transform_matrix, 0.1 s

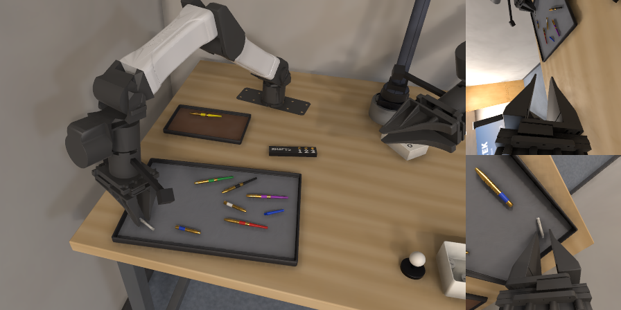R 581 -364 818, 15 -4 -99, 95 -26 15, 22. L 293 10 945, 73 -53 -43, -34 28 -90, 26. Camera 958 12 1398, -69 -33 -64, -43 90 0
right matrix: 0.263 0.953 0.148 0.581 0.965 -0.260 -0.036 -0.364 0.005 0.152 -0.988 0.818; gripper: 0.022
left matrix: -0.593 -0.336 0.731 0.293 -0.805 0.276 -0.526 0.010 -0.025 -0.900 -0.434 0.945; gripper: 0.026

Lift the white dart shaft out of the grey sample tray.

right matrix: 0.264 0.953 0.149 0.581 0.964 -0.263 -0.028 -0.364 0.012 0.151 -0.988 0.818
